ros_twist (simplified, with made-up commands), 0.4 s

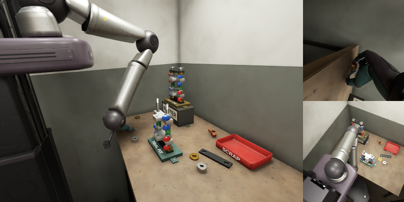R 268 166 16, 69 41 -60, -51 86 0, 38, tips 16 10 124, 15 82 125, 6 45 63, -10 43 56, -22 42 51. Base. Camera 165 -512 372, 33 89 -30, 93 -36 -6

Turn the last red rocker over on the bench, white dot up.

twist: {linear: {x: -0.002, y: -0.001, z: -0.004}, angular: {x: -0.01, y: 0.01, z: -0.01}}
gripper: {position: 0.023}
thumb: {thumb_x: 0.000, thumb_y: 0.000, thumb_z: 0.000}
index: {index_x: 0.000, index_y: 0.000, index_z: 0.000}
middle: {middle_x: 0.000, middle_y: 0.000, middle_z: 0.000}
ring: {ring_x: 0.000, ring_y: 0.000, ring_z: 0.000}
little: {little_x: 0.000, little_y: 0.000, little_z: 0.000}
cmd_vel: {linear: {x: 0.000, y: 0.000}, angular: {z: 0.000}}
